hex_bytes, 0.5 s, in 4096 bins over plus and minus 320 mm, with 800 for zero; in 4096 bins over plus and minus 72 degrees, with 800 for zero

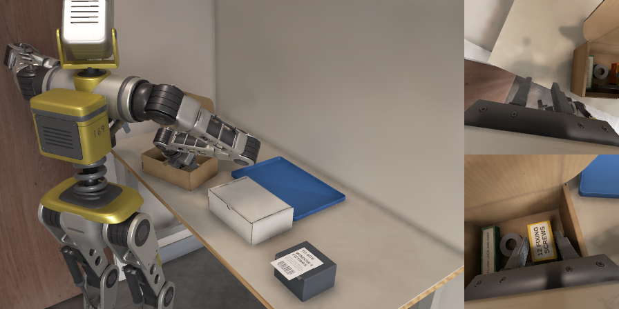R -145 819 1485, 35 79 50, 82 1 -58, 53. L -411 725 1628, 26 92 28, 72 1 -69, 40. Base. Camera 865, 0 46 89, 100 -1 0

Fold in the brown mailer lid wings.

9608806BA8D67E36C58478E680E7C7648807BBB782800800800
